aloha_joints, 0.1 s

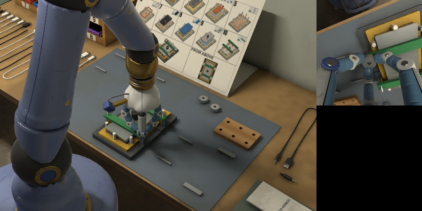R joints 28 11 33 135 -10 37 -28, 369 15 65, 0 0 -100, 76 65 0, 18, tips 0 -18 146, 15 9 146, -15 7 145. Torso joints 474. Base. Camera -268 -530 865, 60 47 -65, 63 -78 2
[0.489, 0.193, 0.579, 2.351, -0.181, 0.639, -0.487, 0.13, 0.000, -0.018, 0.146, 0.015, 0.009, 0.146, -0.015, 0.007, 0.145, 0.474, 0.000, 0.000, 0.000]

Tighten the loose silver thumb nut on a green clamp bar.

[0.407, 0.179, 0.492, 2.352, -0.142, 0.638, -0.032, 0.02, 0.000, 0.000, 0.136, -0.009, -0.006, 0.129, 0.007, -0.003, 0.132, 0.474, 0.000, 0.000, 0.000]
